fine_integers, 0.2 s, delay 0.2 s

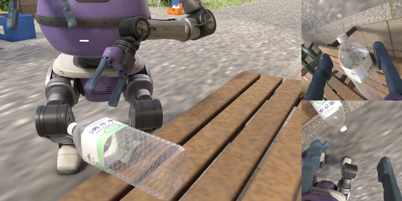R 529 -91 306, 0 0 -100, 0 -100 0, 100. L 439 18 109, 54 -47 -70, -37 62 -70, 75. Camera 1141 32 391, -91 15 -40, 16 99 1
52865,-9094,30594,31415,-19,5,10000,43919,1832,10884,-7966,24504,-9273,7500

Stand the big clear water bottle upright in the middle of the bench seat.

52870,-9091,30589,31420,-20,4,10000,45397,-1443,8912,-9652,21817,-11230,7500
